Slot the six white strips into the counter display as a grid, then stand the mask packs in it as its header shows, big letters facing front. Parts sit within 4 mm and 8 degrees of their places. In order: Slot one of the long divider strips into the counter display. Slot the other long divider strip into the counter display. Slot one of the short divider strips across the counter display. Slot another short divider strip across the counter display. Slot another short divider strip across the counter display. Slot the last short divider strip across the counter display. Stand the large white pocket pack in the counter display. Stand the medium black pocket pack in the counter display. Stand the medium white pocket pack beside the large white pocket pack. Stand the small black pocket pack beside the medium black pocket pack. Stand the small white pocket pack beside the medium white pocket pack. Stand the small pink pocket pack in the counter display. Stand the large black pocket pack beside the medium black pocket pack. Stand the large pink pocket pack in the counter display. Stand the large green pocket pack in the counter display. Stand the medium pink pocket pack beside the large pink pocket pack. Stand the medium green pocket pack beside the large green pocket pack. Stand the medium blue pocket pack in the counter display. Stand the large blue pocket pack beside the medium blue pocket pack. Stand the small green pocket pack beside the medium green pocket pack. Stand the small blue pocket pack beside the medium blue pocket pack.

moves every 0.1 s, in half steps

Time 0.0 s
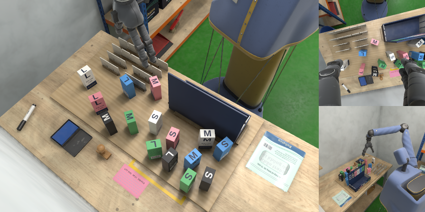C559 R472662406500600500561500421152t500408677i515590678m485590678e472560517

R504498499t500501500i500499500m500499500
R504508499t500509500i500491500m500491500
R503526500t500512500i500488500m500488500
R503534500t500511500i500489500m500489500
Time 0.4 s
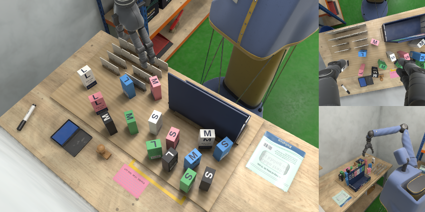C559 R472666406500600501561500421139t500418677i515580679m485580679e470562517

R503530500t500509499i500490499m500490499
R504516499t500507499i500489499m500489499
R504504499t500506500i500489500m500489500
Rt500506500i500488500m500488500
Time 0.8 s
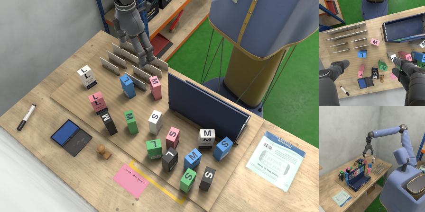C559 R472669406500600500561500421118t500427677i515567678m485567678e468564516

Rt500507500i500488500m500488500
Rt500508500i500488500m500488500
Rt500508500i500488500m500488500
Rt500509500i500488500m500488500
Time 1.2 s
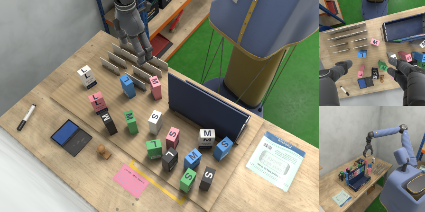C559 R472669406500600500561500421095t500436677i515553678m485553678e468564516

R507496499t500509500i500488500m500488500
Rt500509500i500488500m500488500
R504496499t500509500i500488500m500488500
Rt500510500i500488500m500488500
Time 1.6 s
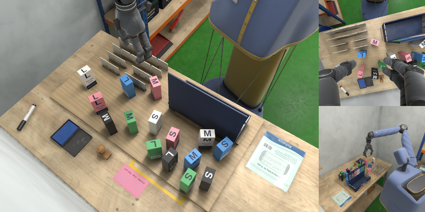C559 R472669406500600500561500421070t500447677i515539678m485539678e468564516

Rt500511500i500488500m500488500
Rt500512500i500488500m500488500
Rt500512500i500488500m500488500 B500501500
Rt500512500i500488500m500488500 B499507500
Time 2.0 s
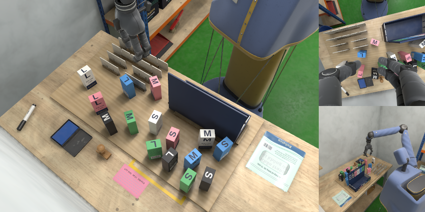C559 R472669405500600500561500421042t500461677i515525678m485525678e468564516

Rt500512500i500495500m500495500 B497518500
Rt500512500i500495500m500495500 B495531500
Rt500512500 B494542500
Rt500502499i500497499m500497499 B492551501
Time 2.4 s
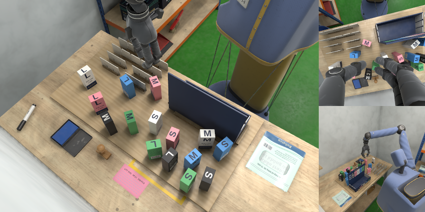C559 R484669394500600500561500421021t500475677i515519678m485519678e477564506

Rt500509497i500491497m500491497 B491557501
Rt500503500i500499500m500499500 B491560500
Rt500510497i500494498m500494498 B491559500
Rt500516494i500490496m500490496 B492556501
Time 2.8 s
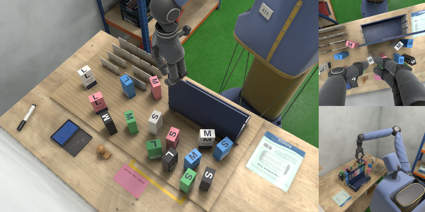C559 R503669376500600500561500421009t500482675i515514677m485514677e496564489

Rt500499501i500502501m500502501 B493550501
Rt500496503i500506502m500506502 B494541501
B495529501
Rt500497502 B497516500
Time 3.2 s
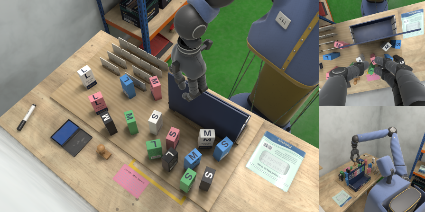C559 R515669363500600501561501421013t500481676i515517677m485517677e509564476

Ri500502501m500502501
hold
hold
hold
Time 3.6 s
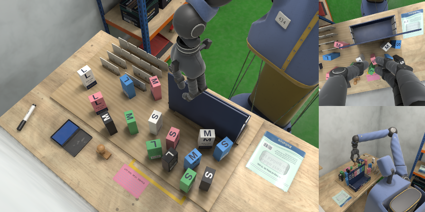C559 R514669365501600500561500421015t500480677i515518678m485518678e510564475

hold
hold
hold
hold
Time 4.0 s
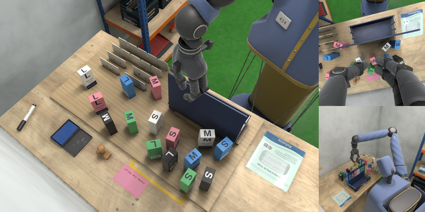C559 R515669364500600500561500421015t500480677i515518678m485518678e510564474

hold
hold
R499490518500494500500
R493484543500488500500
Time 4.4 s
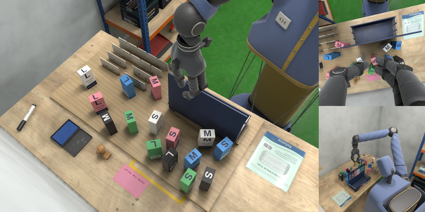C559 R514668367500600501563500423015t500480677i515518678m485518678e510564476

R483494579500478500500
R472510605500466500500e479504600
R467526614499456498500e478510608
R466534613499452498500e478516606
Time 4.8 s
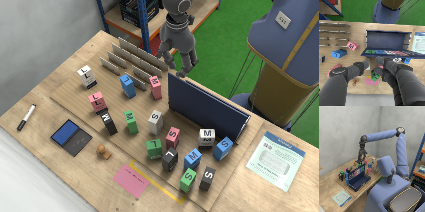C559 R507672390501600499583499444015t500480677i515518678m485518678e506564498

R463542609502448499500e479522600
R462544608502442499500e481526596
R460548605500440500500e484532593
R460552605500438500500e486534589
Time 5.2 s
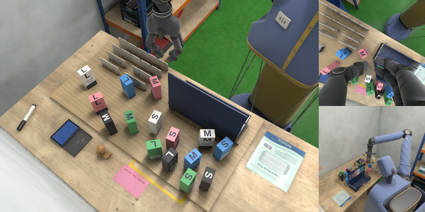C559 R497683414502600499599498485015t500480677i515518678m485518678e502570521

R458556603503436500500e485536582
R456556600503436500500e486538577
R453560597502438499500e489542574
R455564595502440499500e489544571
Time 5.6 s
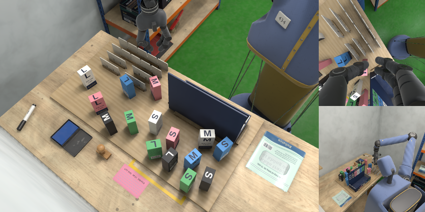C559 R487696437504600501594496533015t500480677i515518678m485518678e499578539

R454566594503442500500e487546565
R451568591501444502500e489548561
R452572585501448502500e487554558
R454572581501454502500e478576560
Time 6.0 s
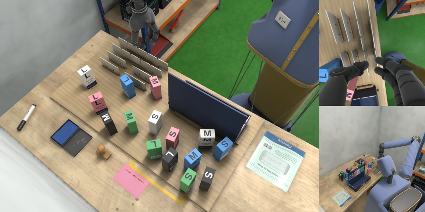C559 R476713457504600503573495569015t500480677i515518678m485518678e497589554

R459568567502464503500e467600559
R468560553502476503500e465610550
R479544532501484502500e478574530
R491528515501490502500e489536511
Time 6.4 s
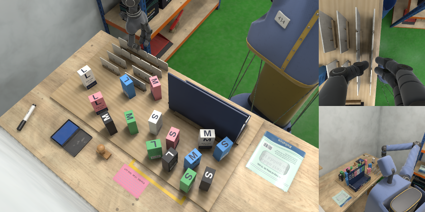C559 R468725467504600504559495580015t500480677i515518678m485518678e491609565

R500512503
hold
hold
hold
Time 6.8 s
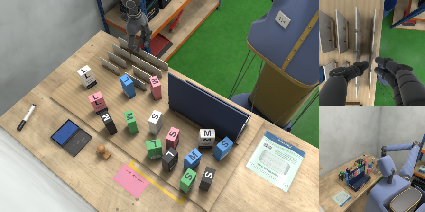C559 R468726467503600504559495581015t500480677i515518678m485518678e490610565

R504518502
R506536501t500505500i500495500m500495500
R506538501
R504528499501502502500t500506500i500494500m500494500e488526501
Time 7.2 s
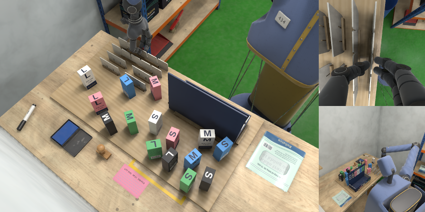C559 R469734468503600504559495581008t500484677i515514678m485514678e489613565

R506514501t500506500i500494500m500494500e491524502
R504502499500500500500t500505500i500494500m500494500
Rt500503500i500497500m500497500
R503496500t500505497i500496498m500496498
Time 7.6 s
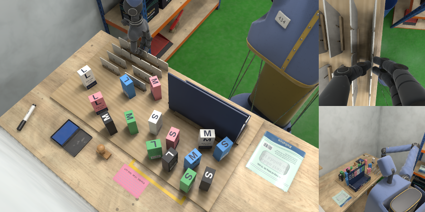C559 R469735468503600505559495580000t500488677i515510679m485511679e488615565

Rt500510495i500493496m500493496
Rt500514493i500490495m500490495
R504494499t500513494
R506474498t500513494i500490496m500490496
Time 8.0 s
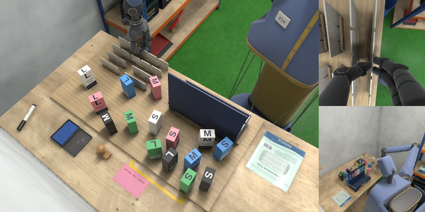C559 R469734468503600505559495580000t500489676i515510678m485510678e488615565

R512452493
R540440474
R570440451e503456468
R590448433e498446446
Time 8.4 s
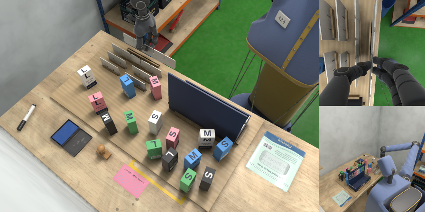C559 R480722460502600505559495580000t500489676i515510678m485510678e489609562

R598454421e496448432
R601462414e494452424
R599466413499500498500e494454416
R597470410496500501500e495458418
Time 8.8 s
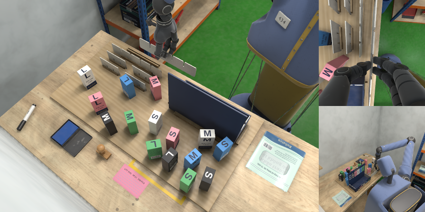C559 R501714442501600505559496580000t500489676i515510678m485510678e488595543

R596476405491500505500e498464418
R594482402486500505500e499468417
R591484399485500507500e503468412
R586488395485500509500e504468404
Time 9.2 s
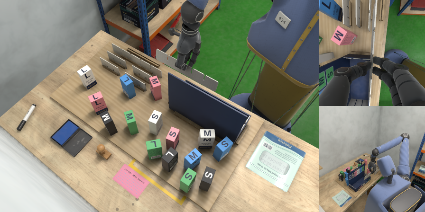C559 R521711420494600496559506580000t500489676i515509678m485510678e489585521

R585494394483500511500e508474393
R580500390482500509500e512478385
R574508390483500508500e514484378
R560516401488500507500e512496385
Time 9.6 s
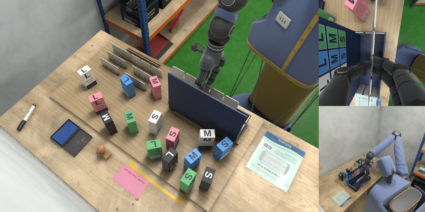C559 R537712396487598485558520579000t500489676i515509678m485510678e494578492

R544520416491500505500e508508403
R526522442492500503500e500516434
R513522467e493518465
R505512486e491514489
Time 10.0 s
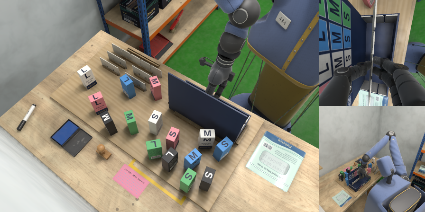C559 R541717385485597482558523578000t500489676i515509678m485510678e496579475

hold
hold
hold
hold
R504504495497500500500
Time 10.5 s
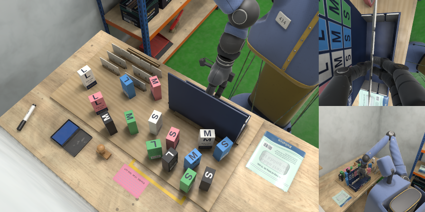C559 R541717385485597482558524578000t500489676i515509678m485510678e496579474

R502512493
R501518494
R499522496500498500500
R500522497
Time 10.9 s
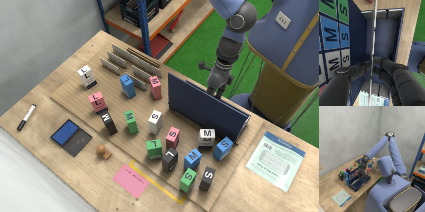C559 R541721384485597480557524578000t500489676i515509678m485510678e494583472

R500518497498500501500
R498510494489500509500
R495506491481500515500e503500490
R495506486478502517500e505500484
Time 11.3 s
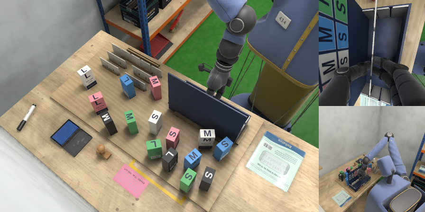C559 R540724383480594473556533576000t500489676i515510678m485509678e494584470

R496502488478502517500e504504482
R497504492486500511500e499508488
R499504496
hold
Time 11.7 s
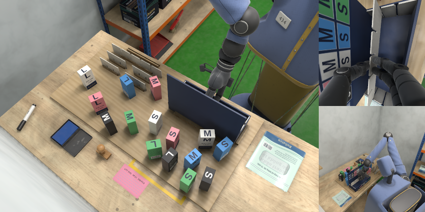C559 R539725381473589464553545572000t500487677i515509678m485509678e494584467

R503500498498500501500
hold
hold
R500502497501500504500
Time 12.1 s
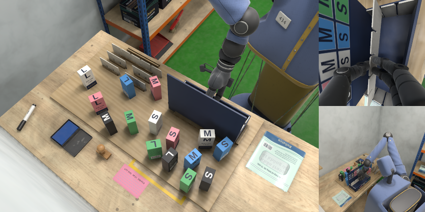C559 R539725381473589464553545572000t500488677i515509678m485509677e494584467

R499506496504500505500
R501510494
R500516497
R499522498
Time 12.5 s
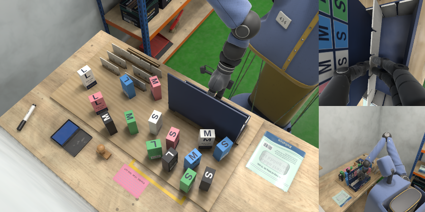C559 R539728381472590466552544573000t500487677i515509678m485509677e495585463

R500522497
R500522497
R499522498t500515493i500492497m500491497
R499516498
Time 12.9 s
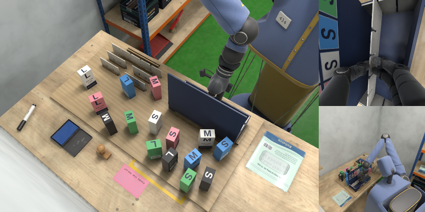C559 R539733381472590466552544573000t500487677i515509677m485510678e493589460

R499508498t500512495i500494498m500493498
Rt500504498i500498499m500498499
Rt500499500i500501500m500501500
R502500499t500498500i500502500m500502500
